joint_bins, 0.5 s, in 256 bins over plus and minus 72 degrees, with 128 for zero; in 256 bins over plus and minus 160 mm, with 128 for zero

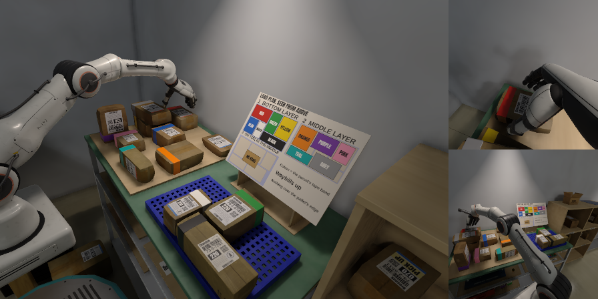R joints -14 52 48 -4 42 19, 906 284 133, 7 43 -90, 98 -18 -1, 125, tips 22 -7 177, 30 139 178, 6 140 178, -18 140 173, -39 135 152. Torso joints 476. Base. Camera 67 -735 625, 68 53 -51, 65 -76 8

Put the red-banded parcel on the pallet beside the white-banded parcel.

130 138 120 138 127 114 239 128 127 128 128 130 128 128 128 128 128 129 128 128 129 128 128 128 128 128
